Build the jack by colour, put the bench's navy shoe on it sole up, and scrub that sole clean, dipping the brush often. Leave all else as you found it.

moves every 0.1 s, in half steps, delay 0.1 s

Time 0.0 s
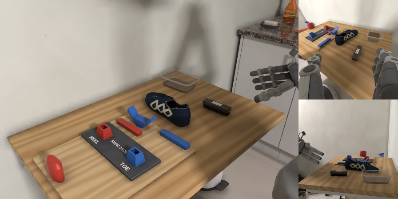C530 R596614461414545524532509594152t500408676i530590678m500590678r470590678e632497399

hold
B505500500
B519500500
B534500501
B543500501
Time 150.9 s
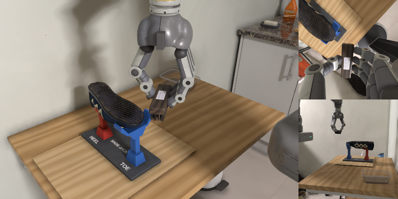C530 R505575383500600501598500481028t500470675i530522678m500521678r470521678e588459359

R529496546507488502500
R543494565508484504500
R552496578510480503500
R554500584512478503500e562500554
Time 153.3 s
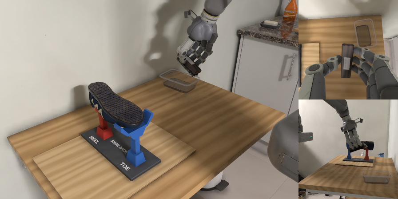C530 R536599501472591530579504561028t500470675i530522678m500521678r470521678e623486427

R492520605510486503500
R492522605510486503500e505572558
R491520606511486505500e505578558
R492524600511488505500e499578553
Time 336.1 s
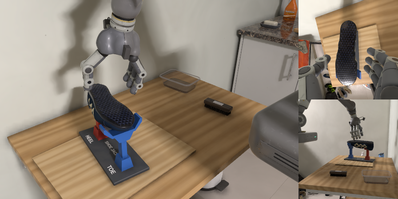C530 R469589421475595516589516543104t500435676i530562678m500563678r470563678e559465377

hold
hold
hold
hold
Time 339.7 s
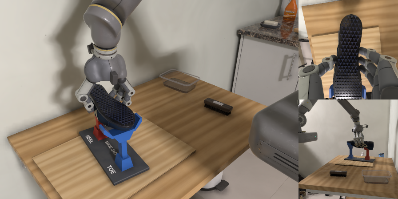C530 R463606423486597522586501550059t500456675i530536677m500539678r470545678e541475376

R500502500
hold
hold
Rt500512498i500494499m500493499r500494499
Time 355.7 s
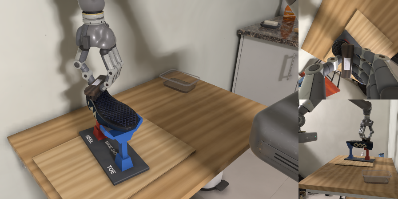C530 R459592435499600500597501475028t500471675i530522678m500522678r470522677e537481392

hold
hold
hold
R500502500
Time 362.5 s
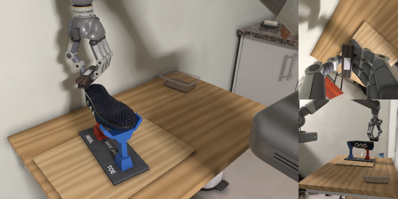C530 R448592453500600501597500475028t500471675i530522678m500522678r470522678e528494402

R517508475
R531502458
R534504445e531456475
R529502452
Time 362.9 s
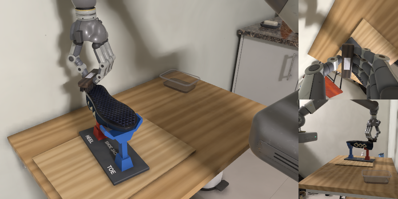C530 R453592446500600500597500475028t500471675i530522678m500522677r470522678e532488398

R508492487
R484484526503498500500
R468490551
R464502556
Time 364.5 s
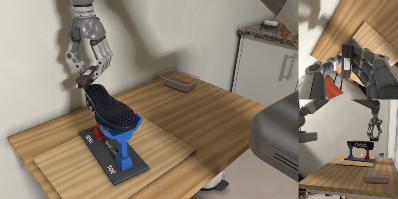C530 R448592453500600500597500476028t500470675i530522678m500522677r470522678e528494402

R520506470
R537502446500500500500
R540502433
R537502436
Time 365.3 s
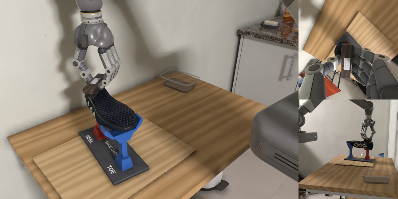C530 R457593439500600500597500475028t500470675i530522678m500522677r470521677e535483394

hold
hold
hold
R504476502500498500500
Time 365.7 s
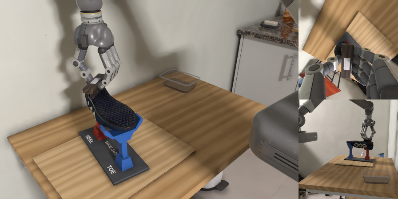C530 R457593439500600500597500475028t500470675i530522678m500522677r470521677e535484394

R509454506503492500500
R522456513507482502500
R533476521511472505500
R538488524514468505500
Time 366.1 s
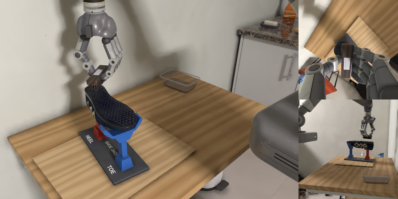C530 R461585442498600504599503488028t500470675i530522678m500522677r470521677e542478392

R539492526514466505500
R540494525514466505500
R542494527514468505500
R540492525514468505500
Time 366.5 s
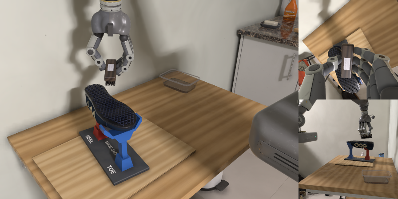C530 R470584447491599513599507515028t500470675i530522678m500522677r470521677e551472391

R540492525514466505500
R539494526514466505500
R539496526515466504500
R540494525514468502500
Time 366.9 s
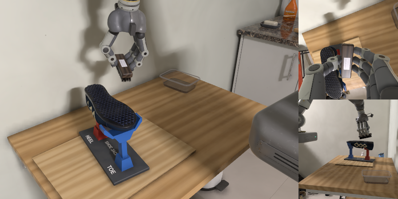C530 R478582453483596521591507541028t500470675i530522678m500522677r470521677e561467390

R542494527512468503500
R542494527512466506500
R542494527514466505500
R542494527514468505500
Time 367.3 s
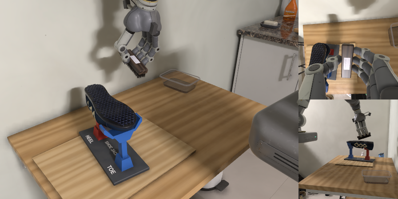C530 R487581459474593525577505563028t500470675i530522678m500522677r470521677e570463390

R540494525514468505500
R539494526514468505500
R538494524511470505500
R530496520508474504500
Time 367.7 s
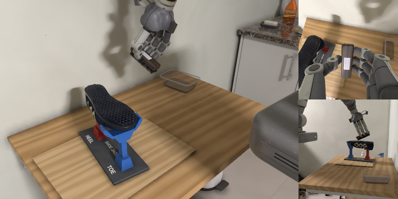C530 R496580465464590526560500580028t500470675i530522678m500522677r470521677e578461390

R521498515507482502500
R512500506504490502500
hold
hold
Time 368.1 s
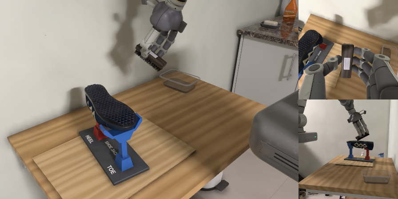C530 R499580467460588526552499585028t500470675i530522678m500522677r470521677e581461390

hold
R510482503499502498500
R523470508496502495500
R545500514494504492500t500524491m500488496r500489496
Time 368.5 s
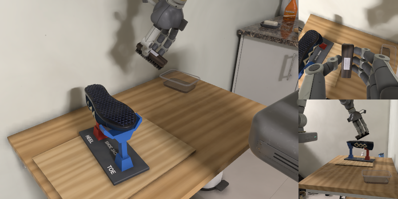C530 R501576467462589525553499585028t500470675i530522678m500522677r470521677e583460389

R564544520492506489500
R575568525491506487500
R575570525492506486500
R575570522492506486500
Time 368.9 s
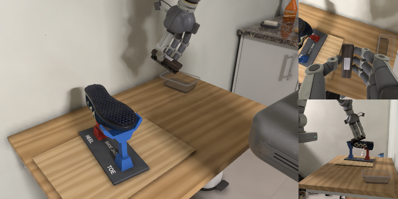C530 R516589472471593521557499582028t500470675i530522678m500522677r470522677e581462395

R575570522489506485500e492516550
R575570525489506485500
R576568526492506486500
R574568523492506486500
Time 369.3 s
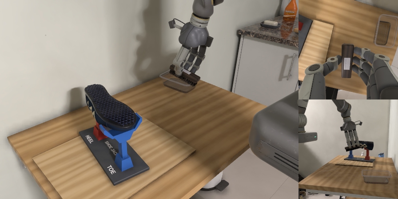C530 R533604477482597515560499580028t500470675i530522678m500522677r470522677e579466406

R575568522492506486500
R574570523491506487500
R575570525491508487500
R574568523492508486500
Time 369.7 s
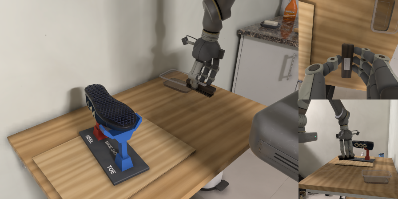C530 R550620482492599508564499577028t500470675i530522678m500522677r470522677e576473419

R574568523492506486500
R564570520493504488500
R551570515496504491500
R530558508498502494500
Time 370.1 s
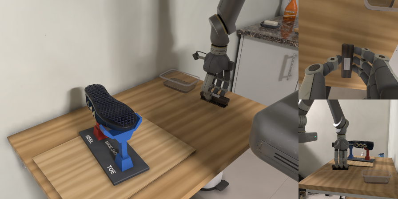C530 R564636486501600503567497575028t500470675i530522678m500522677r470522677e574483432

R510542503
R500524500
hold
hold
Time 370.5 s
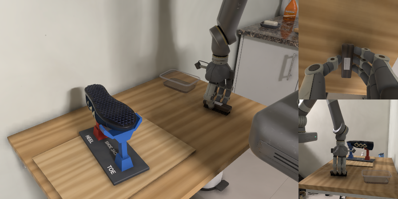C530 R566642487502600503567497575028t500470675i530522678m500522677r470522677e572487436

hold
R500500500t500518494i500490496m500491497r500491497
R500502500500502500500t500506498i500497499m500497499r500497499
Rt500499500i500501500m500501500r500501500
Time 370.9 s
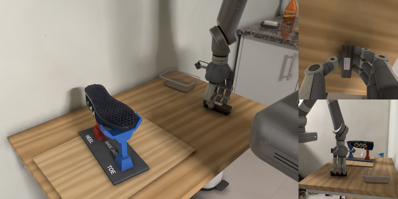C530 R566642487502600503567496574029t500470675i530522678m500522677r470522677e572487436

Rt500498500i500502500m500502500r500502500
Rt500497500i500503500m500503500r500503500
R500496500t500496500i500504500m500504500r500504500
R499476498t500487500i500515500m500514500r500515500
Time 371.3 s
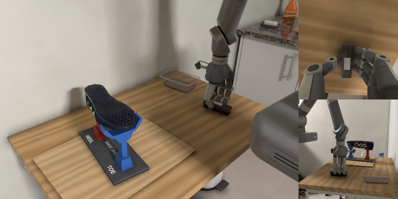C530 R566642487502600503567496574035t500467675i530526678m500526678r470526678e572487436

R502452496503500500500t500483500i500520500m500520500r500520500
R505428486510500503500t500488500
R508416474518500507500m500509500r500509500
R511420465521498509500
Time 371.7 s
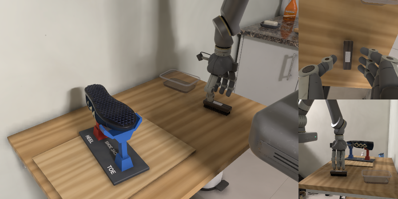C530 R566627484500599510567493574068t500453675i530544678m500544678r470544678e577476423

R511430460524498510500
R509446469521500509500
R505462476515500507500
R503482488507500502500
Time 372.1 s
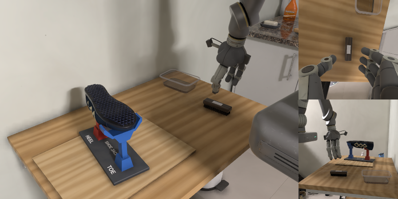C530 R568615477493596526567485572069t500453675i530545678m500545678r470545678e585465407

hold
hold
hold
hold
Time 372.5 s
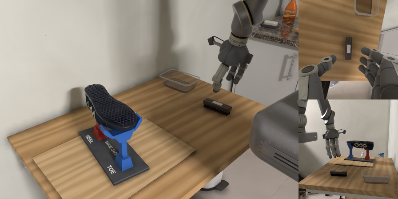C530 R568614477493596527568485572069t500452675i530545678m500545678r470545678e585465406

hold
hold
hold
hold
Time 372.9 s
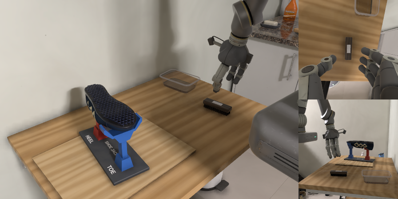C530 R568614477493596526568485572069t500452675i530545678m500545678r470545678e585465406

hold
hold
hold
hold
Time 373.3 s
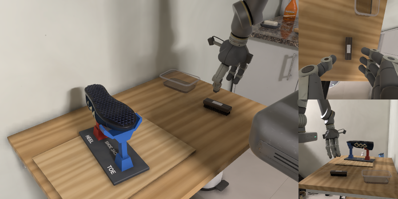C530 R568614477493596526568485572069t500452675i530545678m500545678r470545678e585465406

hold
hold
hold
hold
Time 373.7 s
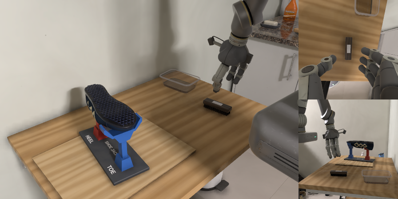C530 R568614477493596526568485572069t500452675i530545678m500545678r470545678e585465406

done
